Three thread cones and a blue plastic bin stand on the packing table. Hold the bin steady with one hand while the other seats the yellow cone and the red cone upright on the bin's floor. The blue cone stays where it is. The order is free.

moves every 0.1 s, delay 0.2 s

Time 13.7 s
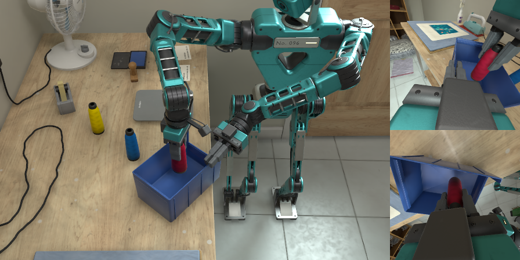C547 R486744447500600500535500594035e475680520 L507742437435524428426500567007e610703491

R500513500
R500507500
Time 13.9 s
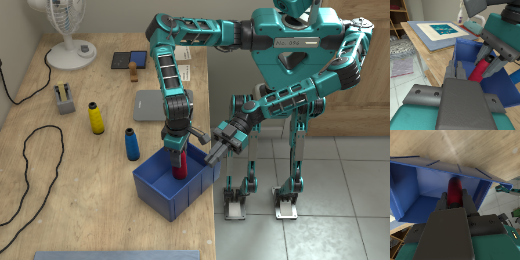C547 R486751447500600500535500594035e474683519 L507742437435524428426500567007e610703491

R500504500500500500523
hold
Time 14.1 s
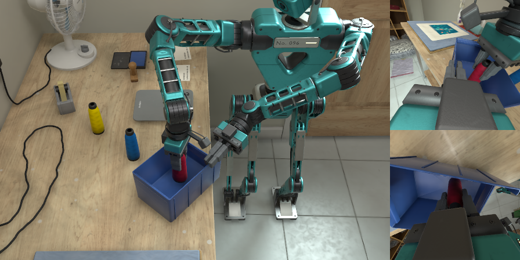C547 R486754447500600500535500594035e474684518 L507742437435524428426500567007e610703491

hold
hold
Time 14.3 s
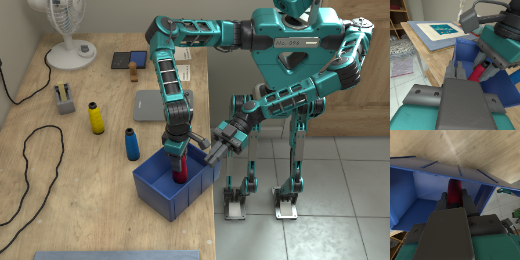C547 R486755447500600500535500594035e474684518 L507742437435524428426500567007e610703491

hold
hold
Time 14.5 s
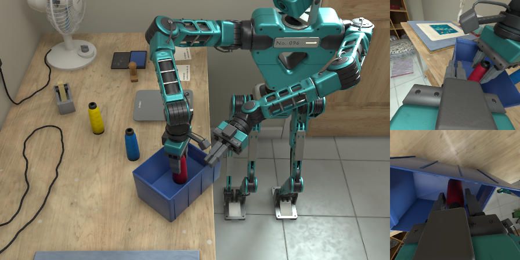C547 R486755447500600500535500594053e474684518 L507742437435524428426500567007e610703491

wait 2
R500490500
R499480501
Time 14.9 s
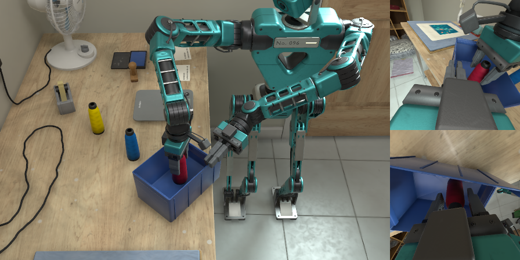C547 R486755447500600500535500594058e474684518 L507742437435524428426500567007e610703491

R495468504
R490460507
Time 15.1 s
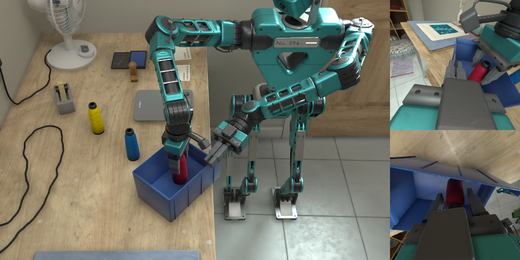C547 R486754448500600500535500594058e474683518 L507742437435524428426500567007e610703491

R481460514501500501500
R472466521501500503503
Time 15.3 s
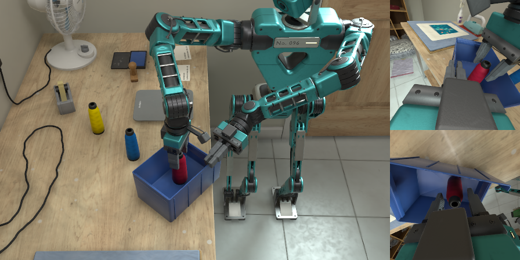C547 R485747448500600500535500594058e474681520 L507742437435524428426500567007e610703491

R464477526501500504500e485502525
R460487529502500505504e483508526
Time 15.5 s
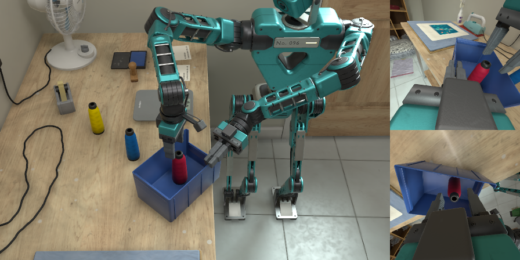C547 R481738451499600500535500594058e473679524 L507742437435524428426500567007e610703491

R457494531503500505500
R457497531502500505500
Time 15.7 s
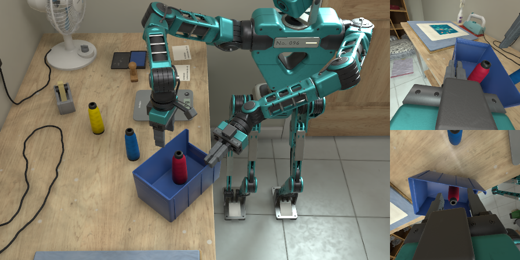C547 R473732457496600501535501594061e470679530 L507742437435524428426500567007e610703491

R457498531502500505500
R457498531502500505503
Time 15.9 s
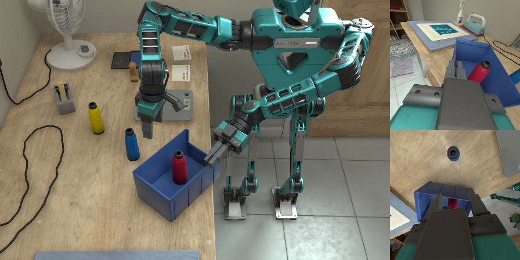C547 R464730464493600503535500594062e466681536 L507742437435524428426500567007e610703491

R457499531502500504500
R457499531502500505500
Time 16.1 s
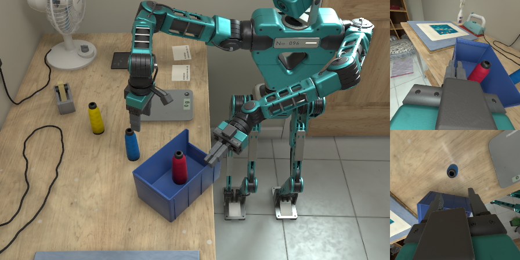C547 R455730471489599504535500594062e463684542 L507742437435524428426500567007e610703491

R457498531502500505500e492516521
R457498531502500505503e495508519
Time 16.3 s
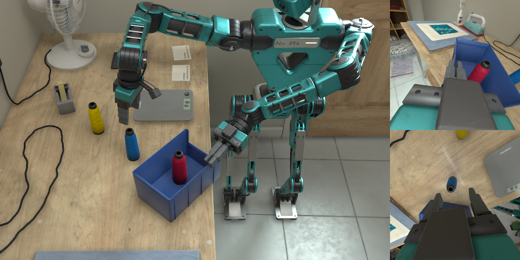C547 R445729478487599505535500594065e460688548 L507742437435524428426500567007e610703491

R457499531502500505500e498501520
R457501530502500505500e500495518
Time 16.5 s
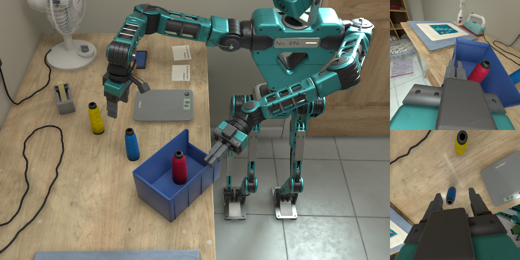C547 R436729485483598506535500594065e458692553 L507742437435524428426500567007e610703491

R459505529502500505500e502491517
R463510527502500505500e502494516
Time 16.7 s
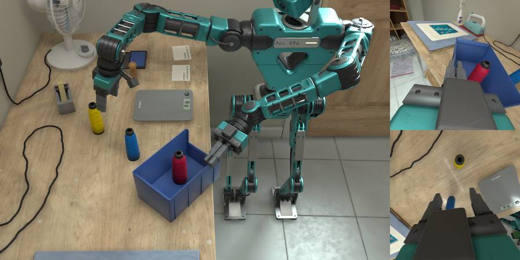C547 R427729492480598507535500594068e457693557 L507742437435524428426500567007e610703491

R475514518
R487514509
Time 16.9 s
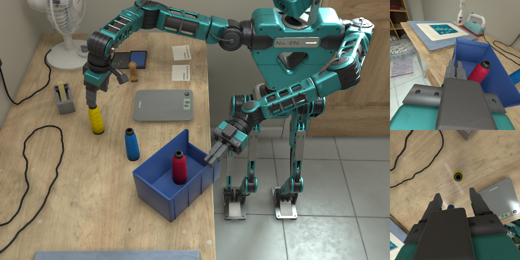C547 R418730499477597508535500594068e458691561 L507742437435524428426500567007e610703491

R495509503
hold
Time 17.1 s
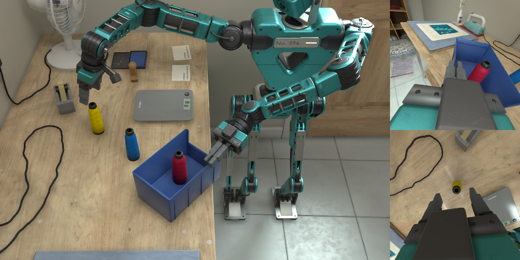C547 R412733503475596509535500594068e458692563 L507742437435524428426500567007e610703491

hold
hold
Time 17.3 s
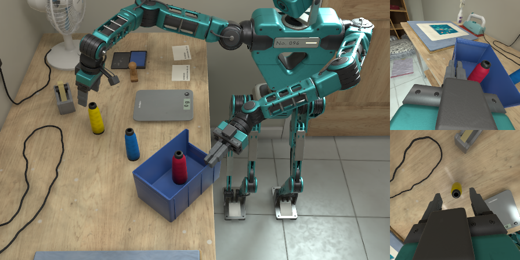C547 R411735504475596509535500594068e458692564 L507742437435524428426500567007e610703491

R500507500500500500497
R500516501500500500496
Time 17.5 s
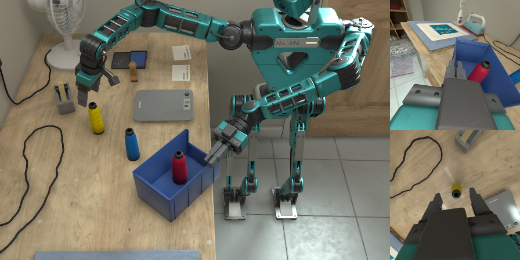C547 R411735504475596509535500594068e458692564 L507742437435524428426500567007e610703491

R500526501
R500531500
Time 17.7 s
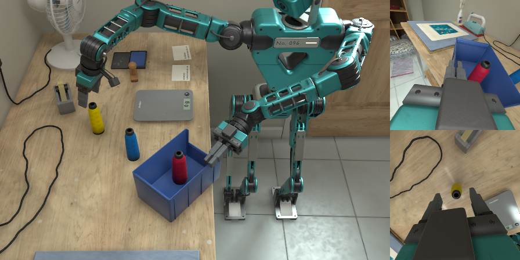C547 R411738504474596509535500594065e458692564 L507742437435524428426500567007e610703491

R500531500
R501527500
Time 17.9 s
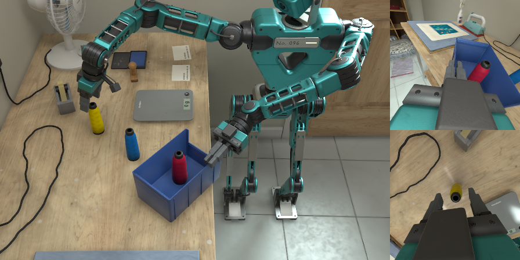C547 R411744504474596510535500594064e458693565 L507742437435524428426500567007e610703491

R501520500
R500515500
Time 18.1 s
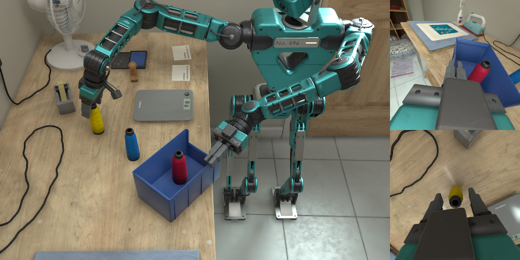C547 R411751504474596510535500594064e457694565 L507742437435524428426500567007e610703491

R500508500
hold
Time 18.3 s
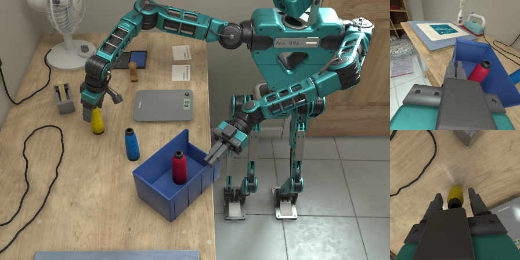C547 R411755504474596510535500594064e457695565 L507742437435524428426500567007e610703491

hold
R500499500500500500460
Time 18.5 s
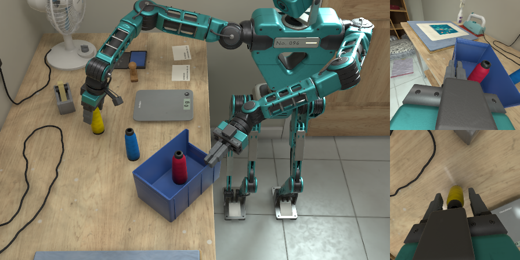C547 R411756504474596509535500594064e457696565 L507742437435524428426500567007e610703491

R500500500500500500460
R500500500500500500460
R500500500500500500460
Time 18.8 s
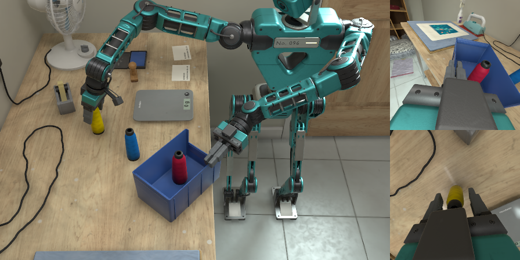C547 R411756504475596509535500594062e457696565 L507742437435524428426500567007e610703491

R500500500500500500460
R500500500500500500490
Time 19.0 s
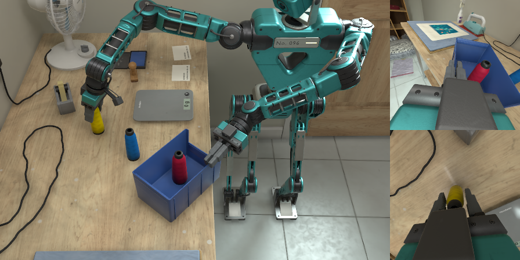C547 R411756504474596509535500594044e457696565 L507742437435524428426500567007e610703491

R500499500500500500490
R500495500500500500490
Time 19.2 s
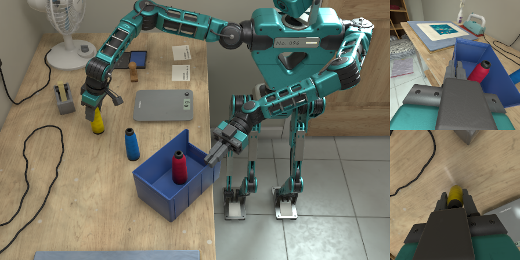C547 R411756504475596509535500594035e457695565 L507742437435524428426500567007e610703491

R500489500500500501490
R500483500500500501490
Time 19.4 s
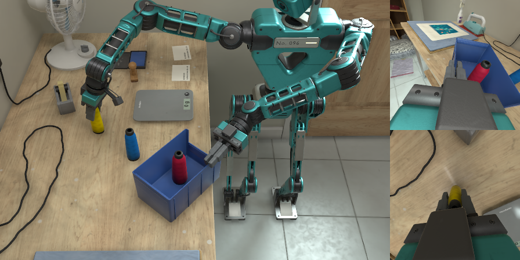C547 R411756504475596509535500594031e457695565 L507742437435524428426500567007e610703491

R500480500
R499482500
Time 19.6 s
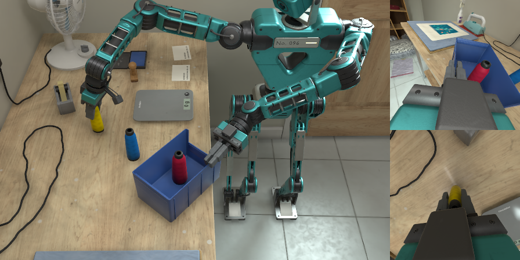C547 R411754504474596509535500594030e457695565 L507742437435524428426500567007e610703491

R500488500
R500494500
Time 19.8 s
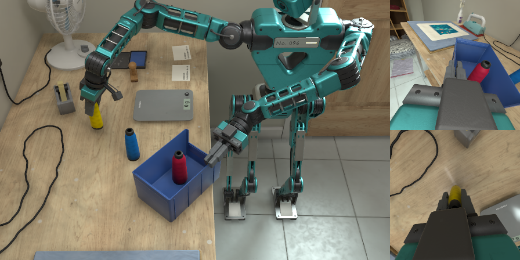C547 R411749504474596509535500594030e457694565 L507742437435524428426500567007e610703491

hold
hold
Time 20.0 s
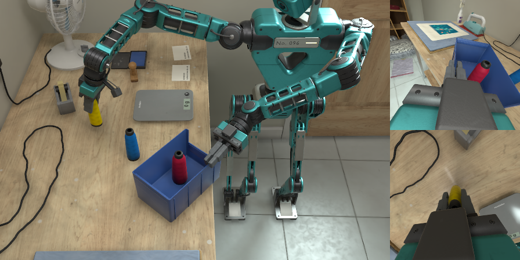C547 R411746504474596509535500594030e458694565 L507742437435524428426500567007e610703491

hold
R500491500
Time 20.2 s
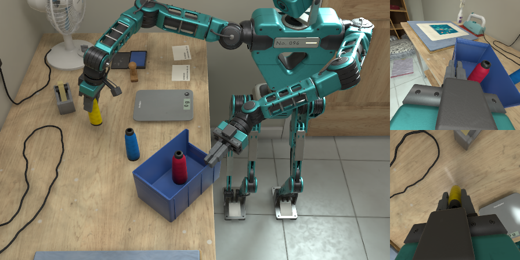C547 R411746504474596510535500594030e458693565 L507742437435524428426500567007e610703491

R500480499
R502467497e500499495
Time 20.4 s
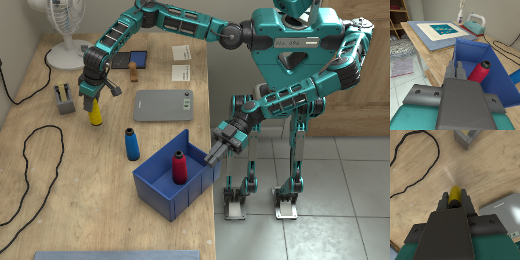C547 R411746504474596510535500594030e458693565 L507742437435524428426500567007e610703491

R505459494
R510458489500498500500
